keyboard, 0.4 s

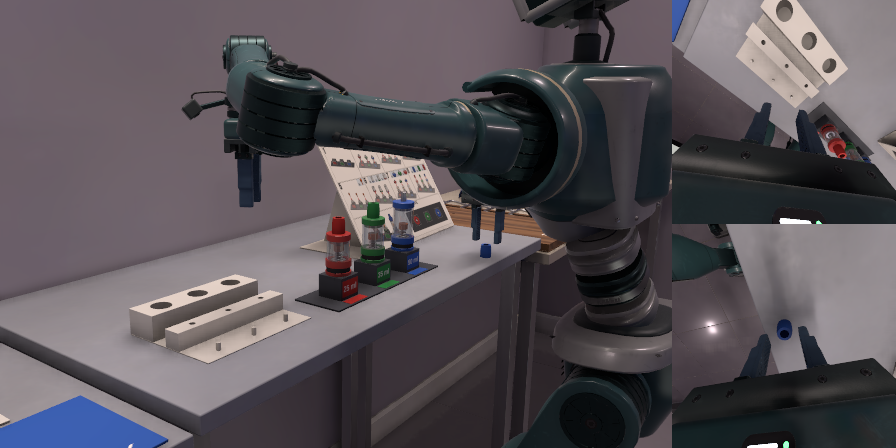R 337 359 1459, 0 100 0, -80 0 61, 40. L -131 190 1022, 0 100 0, 13 0 99, 36. Base. Camera 406, 0 22 98, 100 0 0

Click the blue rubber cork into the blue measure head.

R> f25
